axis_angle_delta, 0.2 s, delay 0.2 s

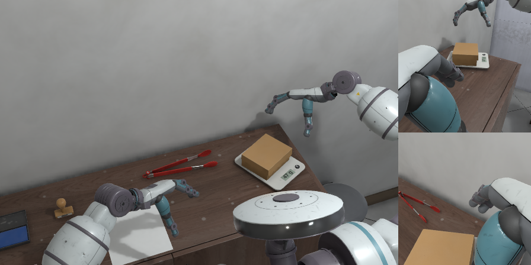R 756 -327 181, -23 55 -80, 91 41 2, 119, tips 22 -28 144, 30 144 145, 5 144 146. L 509 146 172, -29 -51 -81, -73 67 -16, 119, tips 21 14 152, 30 -130 154, 6 -130 155. Camera -472 427 1462, 69 -24 -68, -34 -94 -2

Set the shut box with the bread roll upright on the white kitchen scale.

right position: 0.0 -0.1 0.2; rotation: -0.13 0.15 0.98 0.1; thumb: 0.0 -0.1 -0.1; index: 0.0 0.0 0.0; middle: 0.0 0.0 0.0
left position: 0.0 0.0 0.0; thumb: 0.0 0.0 0.0; index: 0.0 0.0 0.0; middle: 0.0 0.0 0.0
